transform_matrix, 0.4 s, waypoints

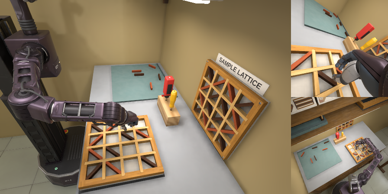R 476 -439 89, 0 4 -100, 73 68 2, 19, tips 13 24 105, 20 55 105, 6 55 105, -8 34 55, -18 32 50. Base. Camera 432 -894 614, 20 77 -61, 97 -22 5
matrix: -0.681 0.733 -0.004 0.476 0.732 0.680 0.035 -0.439 0.029 0.021 -0.999 0.089; gripper: 0.019; thumb: 0.013 0.024 0.105; index: 0.020 0.055 0.105; middle: 0.006 0.055 0.105; ring: -0.008 0.034 0.055; little: -0.018 0.032 0.050
base: 0.000 0.000 0.000

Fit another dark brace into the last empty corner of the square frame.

matrix: -0.681 0.732 -0.005 0.477 0.732 0.681 0.034 -0.438 0.028 0.020 -0.999 0.088; thumb: 0.012 0.023 0.105; middle: 0.006 0.056 0.105; ring: -0.009 0.034 0.055; little: -0.018 0.033 0.050
base: 0.004 0.009 0.112
